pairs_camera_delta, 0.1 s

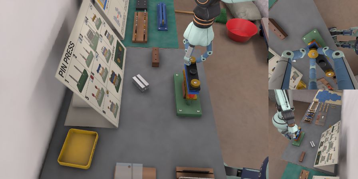R 208 -111 789, -1 63 78, 39 72 -58, 26, tips 0 -21 146, 18 11 145, -18 9 146. Base. Camera 689, 0 -63 -78

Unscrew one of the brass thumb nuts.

rotation rx=+0.0 ry=+13.5 rz=+16.7 grip=+6 thumb thumb_x=+0 thumb_y=-3 thumb_z=+0 index index_x=+3 index_y=+2 index_z=+0 middle middle_x=-2 middle_y=+2 middle_z=+0
